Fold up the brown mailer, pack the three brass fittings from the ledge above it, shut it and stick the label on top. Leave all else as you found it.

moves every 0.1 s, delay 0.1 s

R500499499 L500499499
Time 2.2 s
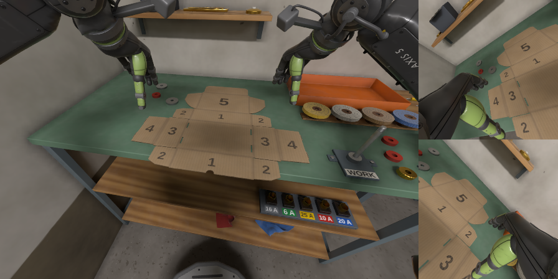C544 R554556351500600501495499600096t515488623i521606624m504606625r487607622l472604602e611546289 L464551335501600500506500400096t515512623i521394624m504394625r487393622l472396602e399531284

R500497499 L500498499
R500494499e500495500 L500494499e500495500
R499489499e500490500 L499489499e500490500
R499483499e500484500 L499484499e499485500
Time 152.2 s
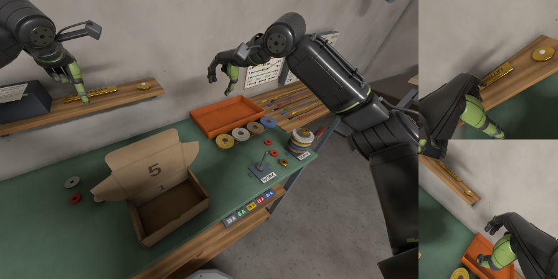C544 R510561368479595523435469570052t515513625i524580625m506580625r490540566l478539560e591561304 L405562359494600507556509418069t515510624i515396624m506456575r490460567l478461560e385541272

L476501539498503499500
L481500531499503499500
L487499522500502499500
L494499510
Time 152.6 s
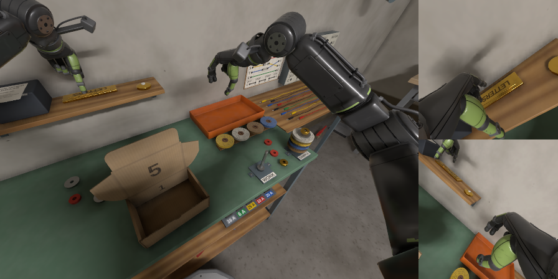C545 R510561368479595522435469570052t515513625i524580625m506580625r490540566l478539560e591561303 L395563375497600504552505415069t515510624i515396624m506456575r490460567l478461560e393540280

hold
L501498498
hold
hold
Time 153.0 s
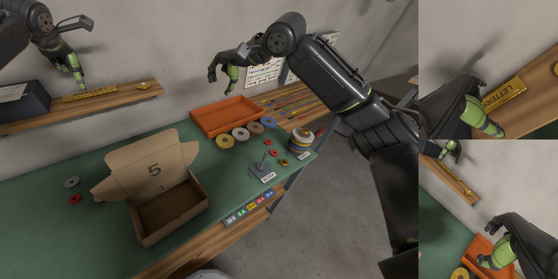C545 R510561368479595523435469570052t515513625i524580625m506580625r490540566l478539560e591561303 L393563378498600504552505415069t515510624i515396624m506456575r490460567l478461560e394540282

hold
L502499499
L503498499
hold
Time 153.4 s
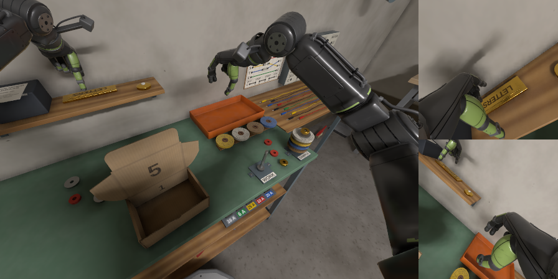C545 R510561368479595522435469570052t515513625i524580625m506580625r490540566l478539560e591561303 L393563378498600504552505415069t515510624i515396624m506456575r490460567l478461560e395540283

hold
hold
L497508505
L494518510500499500500
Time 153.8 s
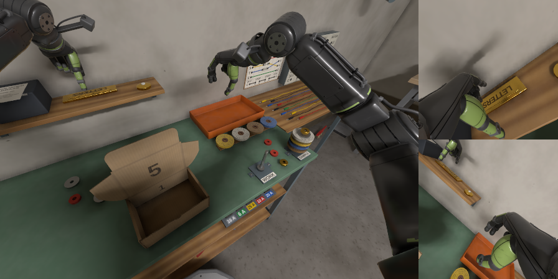C544 R510561368479595523435469570052t515513625i524580625m506580625r490540566l478539560e591561304 L393564379498600505552505415069t515510624i515396624m506456575r490460567l478461560e395541283

L495523507499499500500
L499521502498500499500
L500517499497500498500
L501513498497500498500
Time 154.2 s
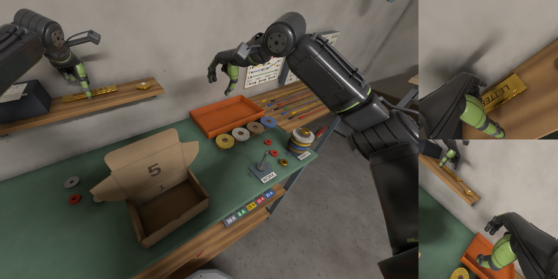C545 R510561368479595522435469570052t515513625i524580625m506580625r490540566l478539560e591561303 L391573381499600502552502415069t515510624i515396624m506456575r490460567l478461560e396544285

L501511498
L501510498
L501506498
hold
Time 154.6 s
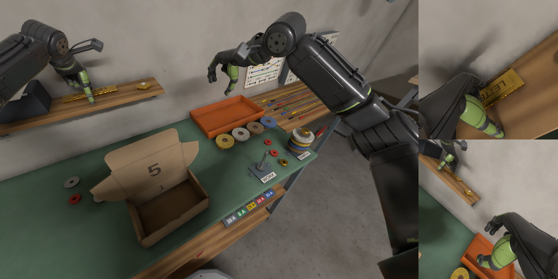C545 R510561368479595523435469570052t515513625i524580625m506580625r490540566l478539560e591561303 L391578381500600500552500415069t515510624i515396624m506456575r490460567l478461560e396547285

hold
L501502499
L501504499
hold
Li500501500
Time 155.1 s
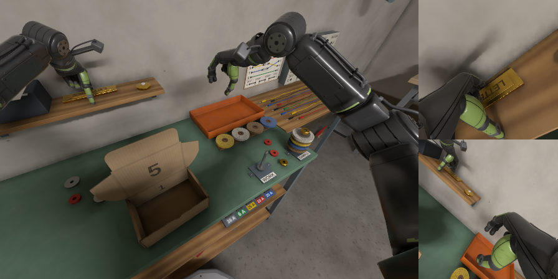C544 R510561368479595523435469570052t515513625i524580625m506580625r490540566l478539560e591561304 L391578381501600500552500415069t514511623i515396624m506456575r490460567l478461560e396547286

Lt501499500
hold
hold
L502502497
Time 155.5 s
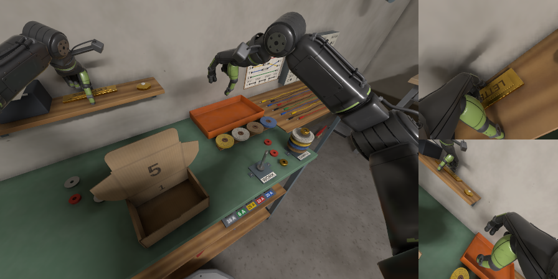C544 R510561368479595522435469570052t515513625i524580625m506580625r490540566l478539560e591561304 L391578381501600500552499415070t514511623i515396624m506456575r490460567l478461560e396547286

L504500494t501498501
L505500492t502498501i500502501e495498495
L506501490t502499500
L507501489
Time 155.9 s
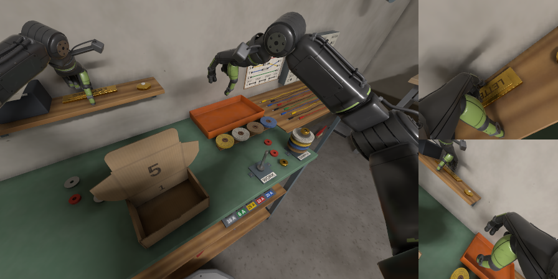C545 R510561368479595522435469570052t515513625i524580625m506580625r490540566l478539560e591561303 L392578379501600500552499415068t515508624i515394624m506456575r490460567l478461560e395547284

L507502489i500505501
L507502490t501502499
L506502490t501501499i500504501
L507501490t501499500
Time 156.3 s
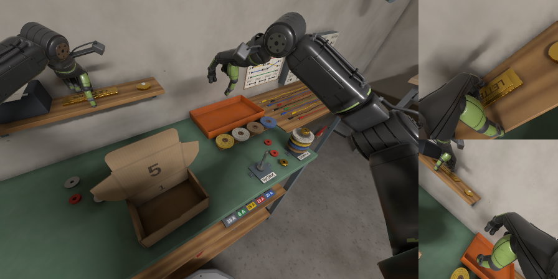C545 R510561368479595523435469570052t515513625i524580625m506580625r490540566l478539560e591561303 L395578376500600500552500415066t516507624i515396624m506456575r490460567l478461560e392547282

L507501490t501498501
L504500493i501506501
L501498498t499502500i501508502
L500498500i501508503
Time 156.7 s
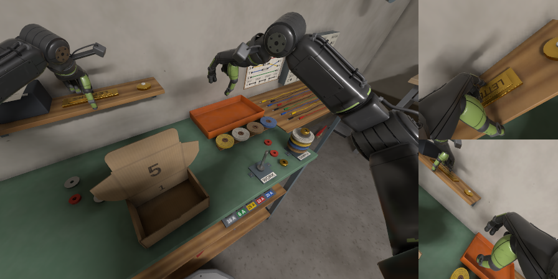C545 R510561368479595522435469570052t515513625i524580625m506580625r490540566l478539560e591561303 L396578373500600500553500415065t517506624i515396624m506456575r490460567l478461560e390547279

Lt498504500i500508503
Lt499502500i500508502
Li500508501
Lt500497501i500505501
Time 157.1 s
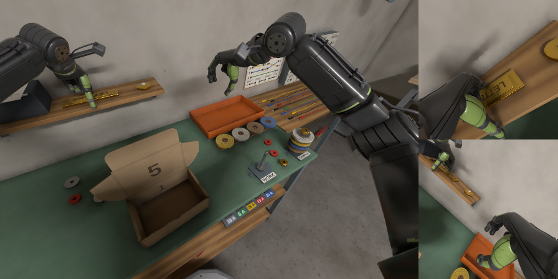C545 R510561368479595523435469570052t515513625i524580625m506580625r490540566l478539560e591561303 L396578374500600500552500415066t515510624i515401626m506456575r490460567l478461560e390547280

L500496500t500488501i500499500
L499490502i500497500
L498484504t500490499i500496499
L498481504501500501500t500493494
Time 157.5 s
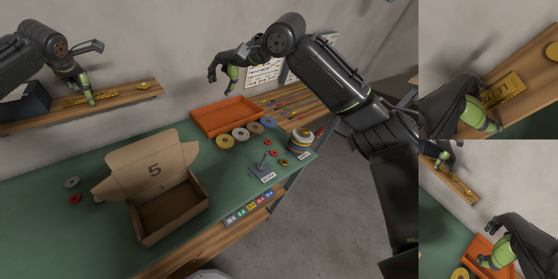C545 R510561368479595522435469570052t515513625i524580625m506580625r490540566l478539560e591561303 L395576375500600500552500415056t515499625i515400626m506456575r490460567l478461560e391546281

L498481504502500501500t500495497i500501500r500500499
L498481504503500501500t500491501i500513502m500500498r500500498l500500499
L497480504503500502500t500503501i500504499m500500499r500500499l501500500
L497481504502500502500t500500495i500503498m500500501
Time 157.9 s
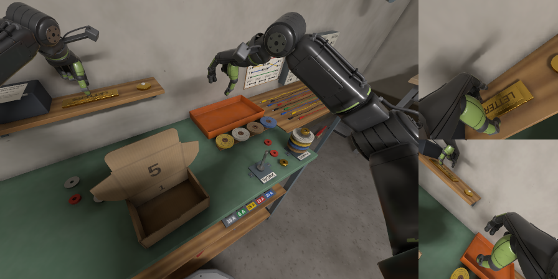C545 R510561368479595522435469570052t515513625i524580625m506580625r490540566l478539560e591561303 L394568377499600503552503415043t515491623i515410628m506456573r490460565l478461559e393543282

L499486503m500500501r500500501l500500501
Lt500498496i500505493
L501498499t500487498i500514501m500500498r500500499l500500499
Lt500500499i500502496m501500500r501500500l501500500
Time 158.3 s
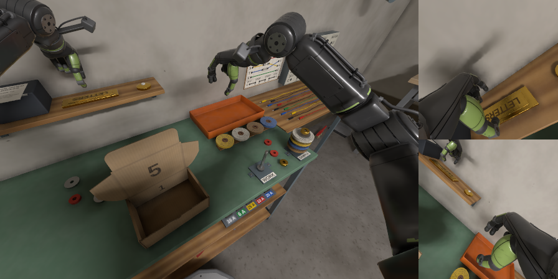C545 R510561368479595522435469570052t515513625i524580625m506580625r490540566l478539560e591561303 L393564379498600504552504415041t515491618i515414623m506456574r490460566l478461560e395541284

Lt500497499i500503500m500500499r500500499
Lt500494499i501508498m500500498r500500497l500500498
Lt499504500i500498496m500500501r499500500l500500501
L501499498r500500501l500500501
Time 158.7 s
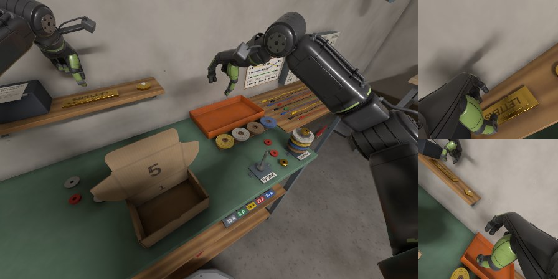C545 R510561368479595522435469570052t515513625i524580625m506580625r490540566l478539560e591561303 L393564379498600504552504415030t515484617i516422622m506456572r490460564l479461558e395541284

Lm500500502
hold
Lt499501500
hold
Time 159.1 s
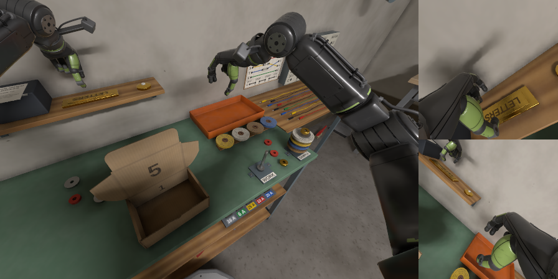C545 R510561368479595522435469570052t515513625i524580625m506580625r490540566l478539560e591561303 L393564379498600504552504415041t514492617i515415618m506456574r490460566l479461560e395541284

L501501498501501500500t501500500
L501510499501504500500t501500500
L500519500500506500500e495508497
L499522499498504499500
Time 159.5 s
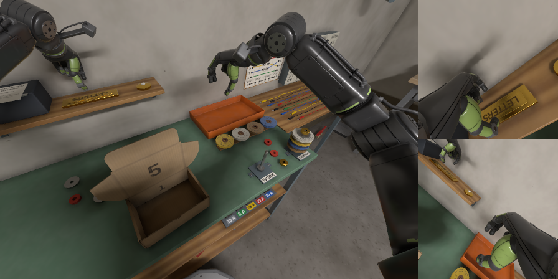C545 R510561368479595522435469570052t515513625i524580625m506580625r490540566l478539560e591561303 L393567379498600505549505413041t515492617i515415618m506456574r490460566l479461560e394543283

L500520499497502499500
L501517499497500499500
L502513499498500498500
L502511498499500499500
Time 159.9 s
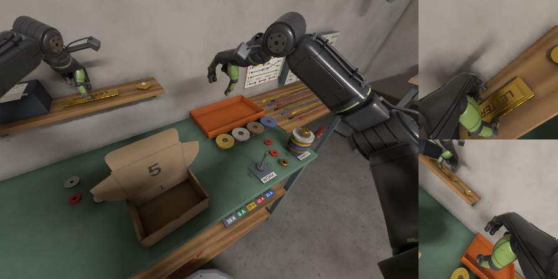C545 R510561368479595522435469570052t515513625i524580625m506580625r490540566l478539560e591561303 L392576379499600501547501412041t515492617i515415618m506456574r490460566l479461560e393546283

L501509498
L501505498
hold
hold
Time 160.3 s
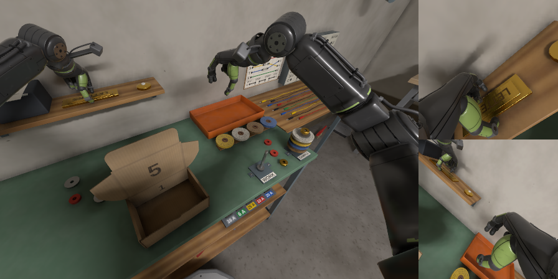C544 R510561368479595523435469570052t515513625i524580625m506580625r490540566l478539560e591561304 L393579379500600500547500412041t515491617i515415618m506456574r490460566l479461560e392547283

hold
L500503499
L500505499500500500500
Lt501501501
hold
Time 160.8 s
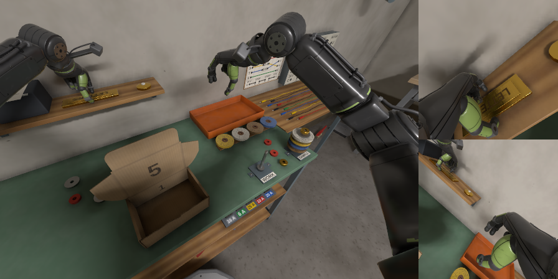C544 R510561368479595523435469570052t515513625i524580625m506580625r490540566l478539560e591561304 L393579379501600500547500412041t514491617i515415618m506456574r490460566l479461560e393548283

hold
L500506499t501501500i500505492
L500508499
L499510499i500504493
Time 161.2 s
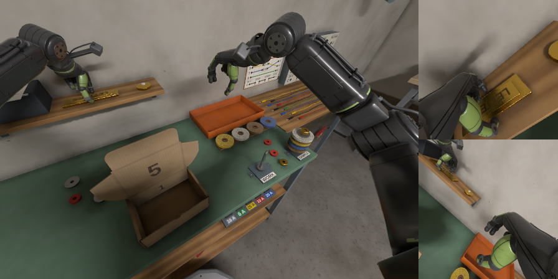C544 R510561368479595523435469570052t515513625i524580625m506580625r490540566l478539560e591561304 L393579379501600500547499412039t514491617i515419614m506456574r490460566l479461560e393548284

L499511499i501504496
L499513500t501501501i501504497
L499514500i501504498
Li500504500
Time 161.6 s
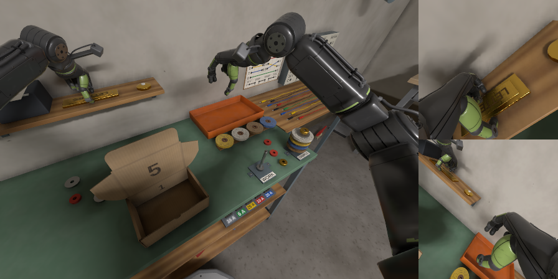C544 R510561369479595523436469570052t515513625i524580625m506580625r490540566l478539560e590561304 L393580380501600500547499412036t513491615i516424608m506456574r490460566l479461560e392548284

Li500505500
Li500505500
Lt502499501i500501500
Lt503491498i501504498m500500499r500500499l500500499
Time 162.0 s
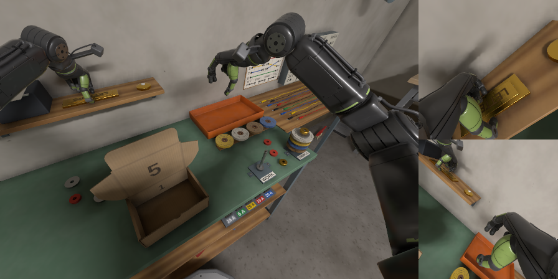C544 R510561369479595523436469570052t515513625i524580625m506580625r490540566l478539560e590561304 L393580380501600499547499412034t513491615i517428608m506456574r490460566l479461560e393548284

Lt503481496i502511495m500500497r500500497l500500497
L497509500t504472494i503518492l501500497
L497504501t504472495m500500497r500500497
L497499501t503472494i503518493m500500497r500500497l501499497
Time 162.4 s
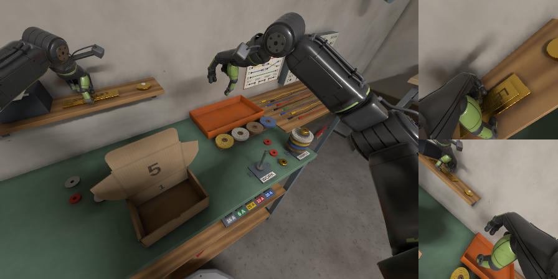C544 R510561369479595523436469570052t515513625i524580625m506580625r490540566l478539560e590561305 L393580380501600499547499412033t513490612i517429607m506456571r490460563l479461557e393548284

L498495500m500500497
L499490499i503519491m500500497r500500497
L500483497t503474493m500500497r500500497l500500498
L504475492t502476494i504521489m500500497l500500498
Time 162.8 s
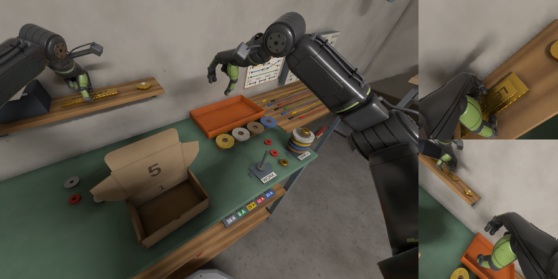C545 R510562368479595522435470570052t515513625i524580625m506580625r490540566l478539560e591561303 L392579379500600499547499412031t514487612i516427609m506456568r490460560l479460554e393548283

L508472488
L506480490m500500497r500499498l500499498
hold
L501498499
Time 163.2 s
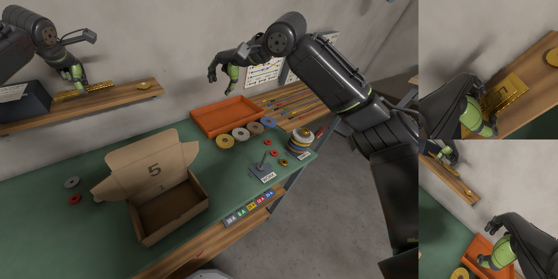C544 R510561368479595523435469570052t515513625i524580625m506580625r490540566l478539560e591561303 L394571376500600500547500412031t515487612i516427609m506456565r491459557l479459552e392545282

Lm500499499r499499499l500499499
hold
hold
L502496497i504522488r500498499
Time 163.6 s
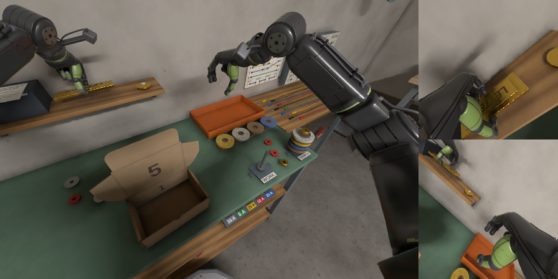C545 R510561368479595522435469570052t515513625i524580625m506580625r490540566l478539560e591561303 L394571376500600500547500412031t515487612i516427609m506455563r490458556l478458551e393544281

hold
hold
hold
L518497483499499501500e495496494
L535496468497499502500t500476495e490495487
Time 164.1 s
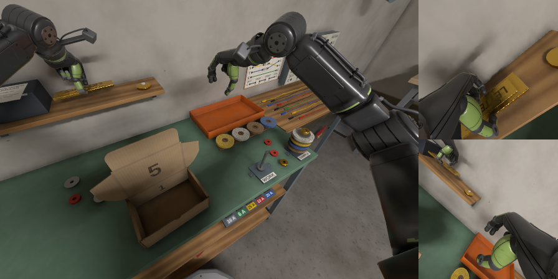C545 R510561368479595522435469570052t515513625i524580625m506580625r490540566l478539560e591561303 L394571376500600500547500412031t515488612i516427609m506455563r490457555l478458551e392544282

L541495461497499502500e491496489
L541495460497498502500e495496493
L540495461497498502500e498495496
L540497462496498502500e502494500
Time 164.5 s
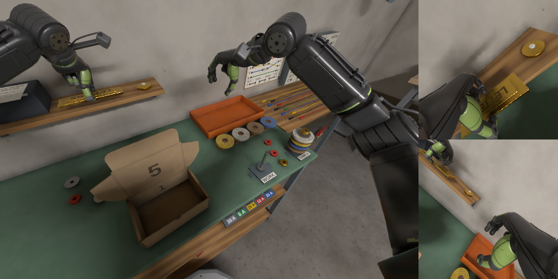C544 R510561368479595523435469570052t515513625i524580625m506580625r490540566l478539560e591561303 L411570360496600496549499413032t514488612i516427609m506455563r490457555l478458551e387542276

L540496463496498502500
L540496462496498502500
L541495461496498501500
L541495461497499502500e511481505
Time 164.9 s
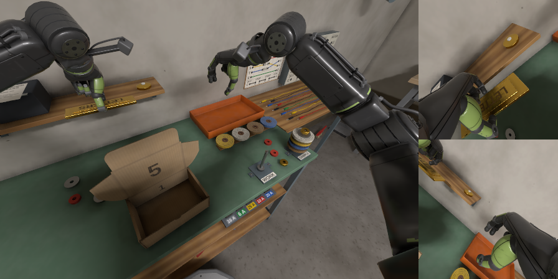C545 R510561368479595522435469570052t515513625i524580625m506580625r490540566l478539560e591561303 L425569346494599492551497414032t514488612i516427609m506455563r490457555l478458551e389540276

L540496462497499502500e515469502
L540496462496498502500e519462500
L539496462496498502500e523461500
L539495462496498502500e528458498
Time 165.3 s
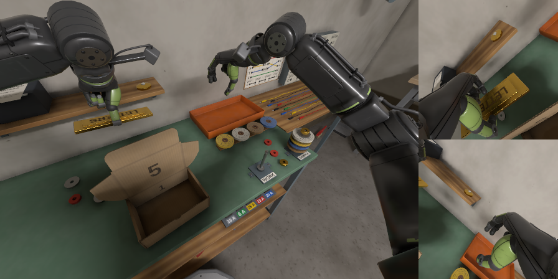C545 R510561368479595522435469570052t515513625i524580625m506580625r490540566l478539560e591561303 L444568328490599487553494416032t514488612i516427609m506455563r490457555l478458551e396525277

L539495462496498502500e533456496
L539497463497497502500e536459494
L537504464497498501500t500476495i505522487e535471500
L533515468496498500500e530486508
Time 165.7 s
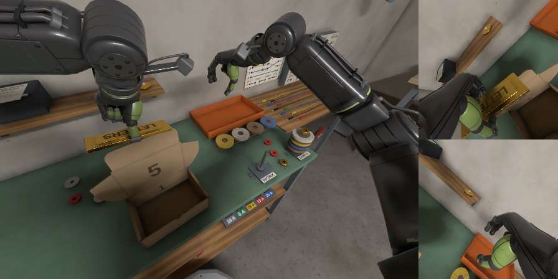C544 R510561368479595522435469570052t515513625i524580625m506580625r490540566l478539560e591561304 L459568314488598483556493417032t514488612i516427609m506455563r490457555l478458551e407511275

L521531480
L508545491498500498500
L500551498498500497500
L498552500498500497500
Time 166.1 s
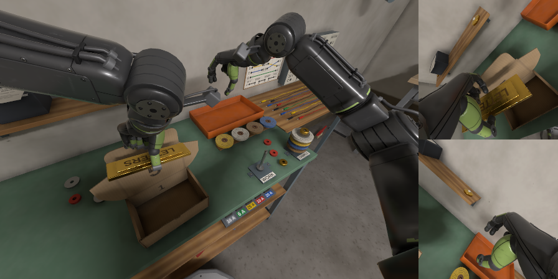C544 R510562368479595522436469570052t515513625i524580625m506580625r490540566l478539560e590561304 L468581305488597480557490418031t511487612i520427609m506455563r490457555l478458551e415510281

L498551499499500497500
L499550499499500497500t504476495
L499551499499500497500
L498551500501500497500
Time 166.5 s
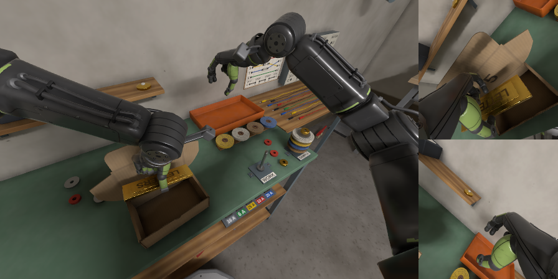C545 R510562368479595522435469570052t515513625i524580625m506580625r490540566l478539560e591561303 L468604306493597477557485419031t511487612i520427609m506455563r490457555l478458551e417522289

L497550501504500497500
L497550501507500497500t505476495
L497550501511500497500e504544514
L498548501513499497500e499557511
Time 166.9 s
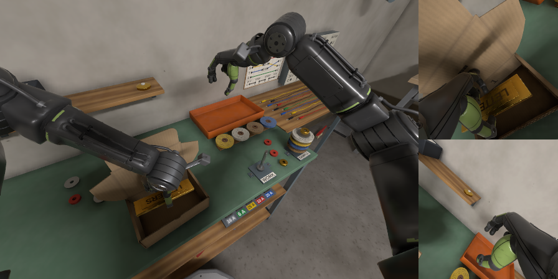C545 R510562368479595522435469570052t515513625i524580625m506580625r490540566l478539560e591561303 L467627307497598482556487418031t512487612i520427609m506455563r490457555l478458551e418537297

L498539501512499498500e494555506
L498528501509499499500e494543502
L499521501505500499500e493535497
L500519499e492529496
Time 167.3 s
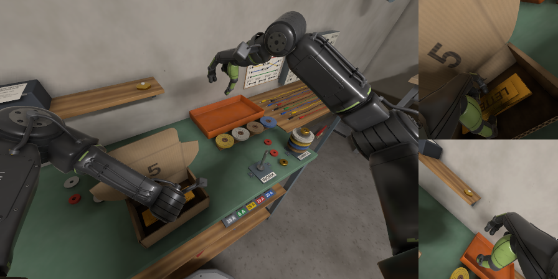C545 R510561368479595522435469570052t515513625i524580625m506580625r490540566l478539560e591560303 L466645308500600498557498418031t513488612i520427609m506455563r490457555l478458551e417558300

L500514499501500500500t505476495e495523496
L500510499e497517497
L500507499e499510498
L500508499e501507499
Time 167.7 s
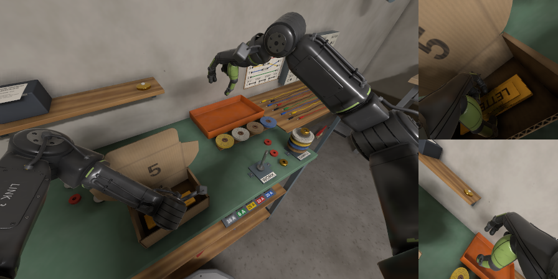C544 R510561368479595523435469570052t515513625i524580625m506580625r490540566l478539560e591561304 L466652309500600500557500418032t514489612i520428607m506455563r490457555l478458551e415569298

L500508498t504474495i500520490e500504500
Lt503473494i500519493
hold
hold
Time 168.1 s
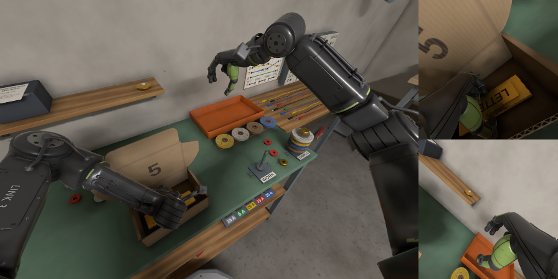C544 R510561369479595523436469570052t515513625i524580625m506580625r490540566l478539560e590561304 L467652310500600500557500418033t512489611i518428606m506455563r490457555l478458551e414570299

L498504497t503480497i502515495
L498501498t501493500i500506499
L498500498t500502502i500499500
Lt499503505i499497500
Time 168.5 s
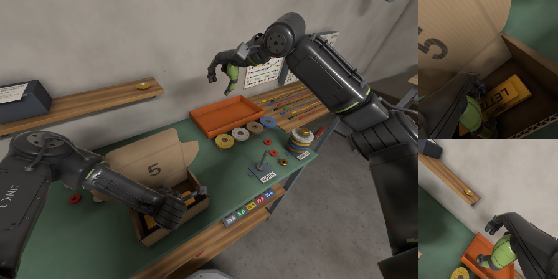C544 R510562368479595522435469570052t515513625i524580625m506580625r490540566l478539560e590561304 L466652309500600500557500418033t512490611i517428607m506455563r490457555l478458551e414570298

L499498497t498505508i499495500
L499496497t499510512i498487512m500501505r500502504l500502504
L499495497t499507510i498490512m500502507l500501503
L499495496t503504505m500502507r500502507l501502506
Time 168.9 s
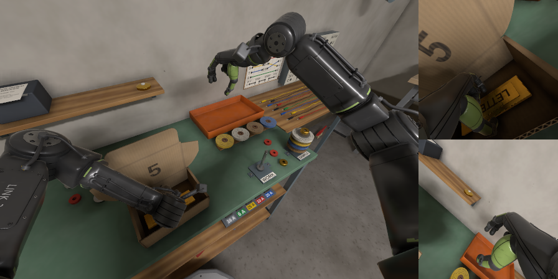C544 R510561368479595523435469570052t515513625i524580625m506580625r490540566l478539560e591561304 L466649310500600500557500418039t512491622i516418614m506456566r490458558l478459553e414568298

L499492496t505501501i500499502m500500506r500500504l500501503
L500483498500500501500t505500499m500499504r500500503l500500503
L502467498494500501500t501499496m500499503r500500502l500500502e496475500
Re499499501 L503453497489500502500t497499494r500500502e495463499
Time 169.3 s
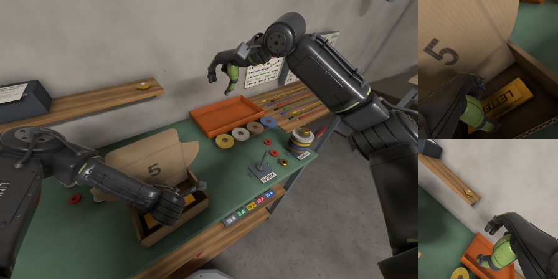C545 R510561368479595522435469570052t515513625i524580625m506580625r490540566l478539560e591561304 L466644308500600498557499418043t517494624i515414619m506457573r490459563l478460557e413566298

L503446496487501503500t497500496r500500502e495460497
L503446496487501503500t500499497r500500502l501500501e495464495
L503446497491500503500e498466495
L502446497494500503500r500501501e502460493
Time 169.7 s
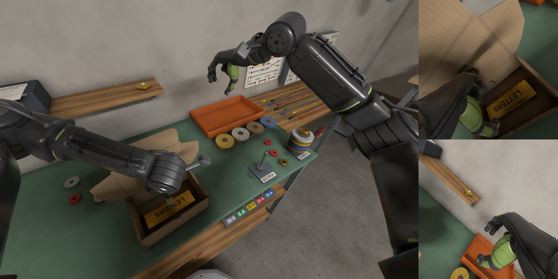C544 R510561368479595522436469570052t515513625i524580625m506580625r490540566l478539560e591560304 L467622307496598480557486419042t515493619i515414619m506456574r490459565l479461559e411550297

L501446498498500503500t500500499l500500501e504454490
L501447498500500503500e505452486
L501446497501500503500e505452482
L501446498501500503500e506451477
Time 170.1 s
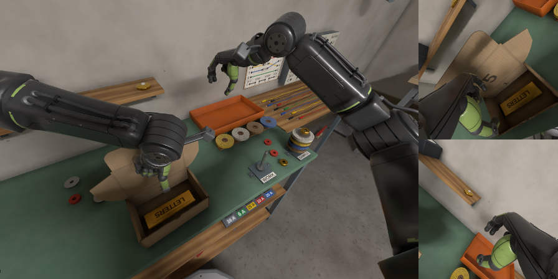C545 R510561368479595522435469570052t515513625i524580625m506580625r490540566l478539560e591560303 L468599306492597478557486419042t515492618i515414619m506456574r490460566l479461560e412531292

L501446498501500503500e505457476
L499447498501500502500e504461473
L490451499501500502500e495465467
L477457499502501502500e484475464
